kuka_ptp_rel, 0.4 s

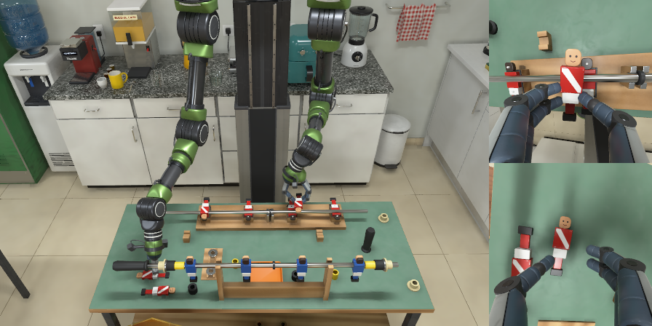R joints 18 17 64 15 -51 134, 582 -398 903, -9 -20 -98, -94 -29 14, 47, tips 0 -32 145, 12 32 147, -12 32 147. L joints -15 -25 118 28 -84 93, 319 136 962, 15 18 -97, -13 -97 -20, 22, tips 0 20 145, 12 -22 146, -12 -18 147. Torso joints 828. Base. Camera 1413 -15 2022, -78 -4 -62, -2 100 -3

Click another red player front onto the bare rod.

R: PTP_REL {A1 2.27, A2 -0.26, A3 -0.97, A4 3.84, A5 4.39, A6 7.46}
L: PTP_REL {A1 2.36, A2 1.46, A3 -3.54, A4 5.62, A5 -0.30, A6 1.96}
L: GRIP(7.4)
L: SET_thumb({thumb_x 0.0, thumb_y 4.9, thumb_z 2.0})
L: SET_index({index_x 0.0, index_y -2.6, index_z 0.8})
L: SET_middle({middle_x 0.0, middle_y -3.7, middle_z 1.1})
